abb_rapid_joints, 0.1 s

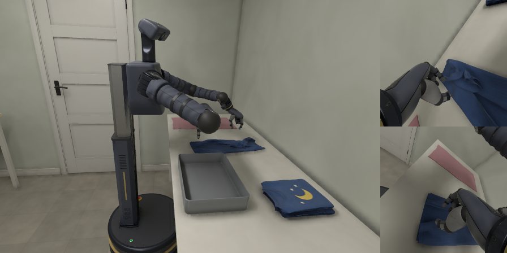R joints 66 43 -94 127 62 -47 5, 342 -21 110, -1 1 -100, 13 99 1, 23, tips 15 21 124, 15 72 125, 6 44 74, -10 40 66, -21 39 59. L joints 65 26 -77 93 36 -69 47, 608 50 132, 5 8 -100, -94 33 -2, 18, tips 15 -23 124, 15 -70 125, 6 -43 74, -10 -41 66, -22 -39 59. Torso joints 744. Base. Camera 135 -1159 592, 12 93 -35, 99 -12 4
T_ROB_R: MoveAbsJ [66.4,42.7,-93.9,126.9,61.6,-47.4,4.9], vmax, fine, tool0;
T_ROB_R: g_MoveTo 22.6;
T_ROB_R: Set_thumb [15.3,20.5,124.0];
T_ROB_R: Set_index [15.5,72.5,124.9];
T_ROB_R: Set_middle [6.4,43.7,74.2];
T_ROB_R: Set_ring [-9.9,40.0,66.3];
T_ROB_R: Set_little [-21.3,38.9,59.3];
T_ROB_L: MoveAbsJ [64.8,25.9,-76.5,92.6,36.4,-69.1,47.3], vmax, fine, tool0;
T_ROB_L: g_MoveTo 18.3;
T_ROB_L: Set_thumb [15.0,-23.5,124.2];
T_ROB_L: Set_index [15.2,-70.4,125.3];
T_ROB_L: Set_middle [6.0,-43.2,73.7];
T_ROB_L: Set_ring [-10.2,-40.6,66.0];
T_ROB_L: Set_little [-21.6,-39.1,59.4];
Set_torso [743.6];
Set_base [0.0,0.0,0.0];

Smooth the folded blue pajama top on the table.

T_ROB_R: MoveAbsJ [67.5,47.0,-93.6,127.7,64.5,-46.8,2.0], vmax, fine, tool0;
T_ROB_R: Set_thumb [15.4,20.5,124.3];
T_ROB_R: Set_index [15.4,72.3,124.9];
T_ROB_R: Set_middle [6.4,43.8,74.5];
T_ROB_R: Set_ring [-9.9,40.1,66.5];
T_ROB_R: Set_little [-21.0,38.9,59.3];
T_ROB_L: MoveAbsJ [63.7,33.8,-75.0,97.1,42.5,-62.2,40.8], vmax, fine, tool0;
T_ROB_L: g_MoveTo 18.0;
T_ROB_L: Set_thumb [15.0,-23.4,124.2];
T_ROB_L: Set_index [15.1,-69.8,125.3];
T_ROB_L: Set_middle [5.7,-43.7,73.9];
T_ROB_L: Set_ring [-10.3,-40.7,66.2];
T_ROB_L: Set_little [-20.6,-39.0,59.4];
